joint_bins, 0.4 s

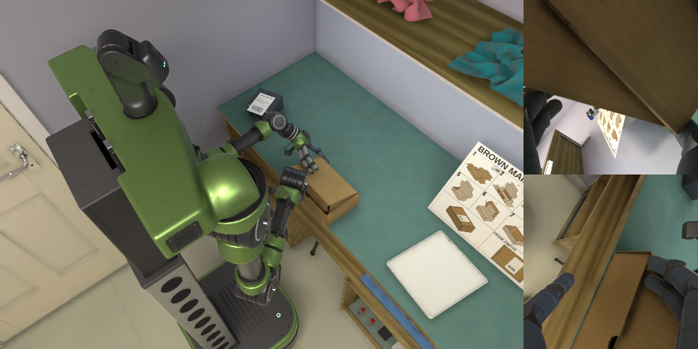R joints -35 -7 109 10 -102 -8, 393 59 822, 37 55 -75, 61 46 64, 79, tips 0 -50 145, 12 48 147, -12 46 147. L joints 4 3 88 38 -62 -132, 544 65 847, 5 -91 -40, 75 30 -59, 108, tips 0 63 146, 12 -63 147, -12 -62 147. Torso joints 640. Base. Camera -48 -636 2121, 25 52 -82, 82 -57 -11

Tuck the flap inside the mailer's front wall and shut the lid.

118 120 141 129 124 140 162 128 128 128 128 128 128 128 130 128 127 116 128 147 162 85 216 128 128 128 128 128 128 128 128 128 128 128 128 128
